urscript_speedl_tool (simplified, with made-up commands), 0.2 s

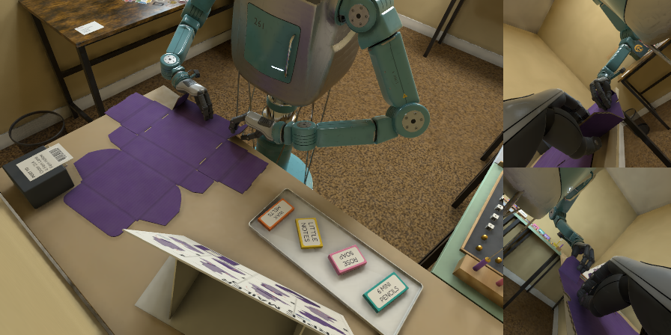R -87 776 881, 41 75 -53, 46 -67 -59, 0, tips 15 46 121, 22 54 126, 4 49 125. L 21 756 787, -55 80 25, 73 60 -31, 22, tips 15 -28 124, 21 -65 125, 4 -65 125. Base. Camera 790, 6 76 65, 100 -8 0

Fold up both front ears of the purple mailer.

right: speedl(in_tool([0.000, 0.000, 0.000, 0.00, 0.00, 0.00]), a=5)
right: rq_move(255)
right: set_thumb([0.010, 0.056, -0.033])
right: set_index([-0.006, -0.038, -0.023])
right: set_middle([0.002, -0.025, -0.015])
left: speedl(in_tool([-0.013, 0.002, -0.056, -0.12, -0.03, 0.01]), a=5)
left: rq_move(196)
left: set_thumb([0.000, 0.000, 0.000])
left: set_index([0.000, 0.000, 0.000])
left: set_middle([0.000, 0.000, 0.000])
set_base([0.000, 0.000, 0.00])
